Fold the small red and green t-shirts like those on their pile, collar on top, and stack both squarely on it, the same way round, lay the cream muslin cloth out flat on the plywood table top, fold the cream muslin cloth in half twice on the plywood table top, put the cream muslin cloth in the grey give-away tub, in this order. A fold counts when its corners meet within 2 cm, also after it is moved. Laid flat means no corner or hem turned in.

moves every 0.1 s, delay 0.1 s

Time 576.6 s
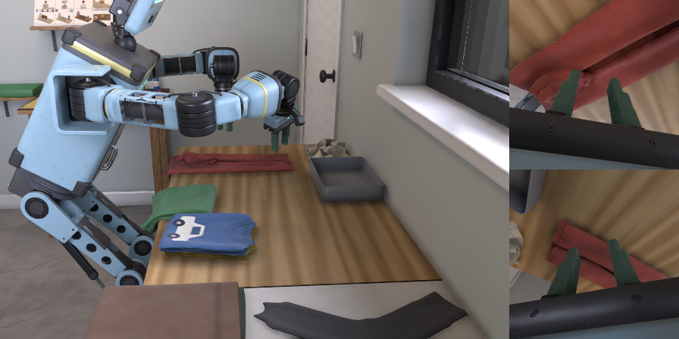C522 R520627615498595531432522430036e465582548 L475627657500599490574493433036e459579738

hold
hold
R502500502500503501500 L507500504499497501500
R504500506500506502500 L515500509498494501500
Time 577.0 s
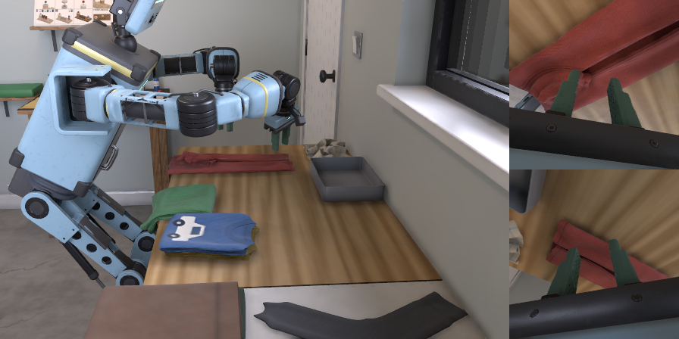C522 R521627616498595531432521430036e465582548 L475627658500599490574493434036e459579739

R505501508500508503500 L520501512497492502500
R506502508500508504500 L522501512497491502500
R506502508501509504500 L524501512497490502500
R506503509501510504500 L525501511496489502500
